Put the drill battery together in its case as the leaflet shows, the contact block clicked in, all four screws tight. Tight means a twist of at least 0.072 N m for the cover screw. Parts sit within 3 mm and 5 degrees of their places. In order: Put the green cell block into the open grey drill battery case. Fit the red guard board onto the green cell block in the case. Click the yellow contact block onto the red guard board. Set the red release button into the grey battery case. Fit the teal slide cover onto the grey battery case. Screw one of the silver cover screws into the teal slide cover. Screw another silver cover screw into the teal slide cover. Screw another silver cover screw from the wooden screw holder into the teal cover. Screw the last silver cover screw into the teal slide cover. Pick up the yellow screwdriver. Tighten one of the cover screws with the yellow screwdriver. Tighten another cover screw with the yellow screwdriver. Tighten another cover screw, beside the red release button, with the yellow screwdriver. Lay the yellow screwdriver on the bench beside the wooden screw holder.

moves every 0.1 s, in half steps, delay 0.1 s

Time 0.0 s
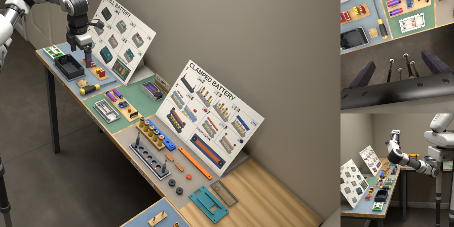C543 R444707535505600505562501422110e377675591

hold
B497502498
B491508491
B482516482
B474524474
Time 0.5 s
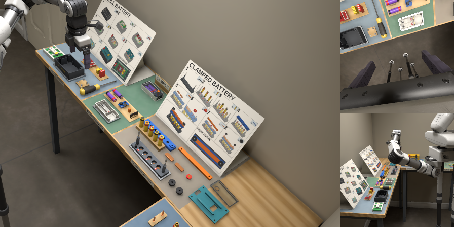C543 R440707528505600505559501420110e376675588

B467531468
B462536463
B458539460
B457540458
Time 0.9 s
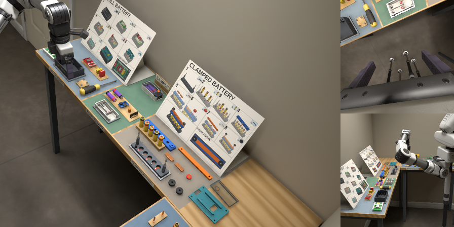C543 R425707508506600504550501413110e369675576

B458539459
B462536461
B466532466
B472526472
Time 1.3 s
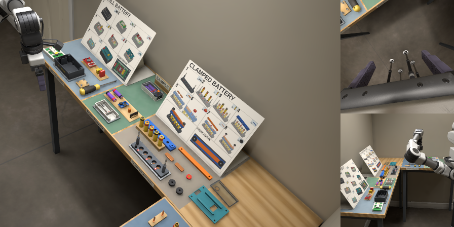C543 R409707490506600504540501408110e360675563

B480519480
B488511488
hold
hold
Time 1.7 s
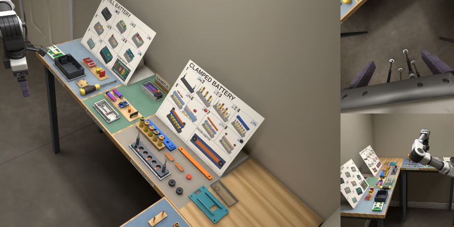C543 R404707486506600503537501407110e357675559

hold
hold
hold
hold
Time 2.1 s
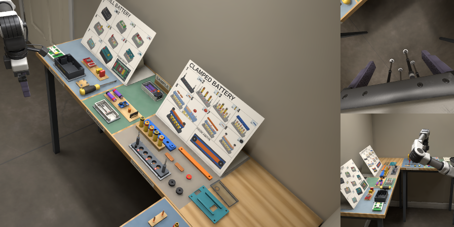C543 R404707486506600503537501407110e357675559

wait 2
R500500498498502500500
R498504492494506501500e497502503
R497506486488510503500e491502506
R493506481484516504500e488502509
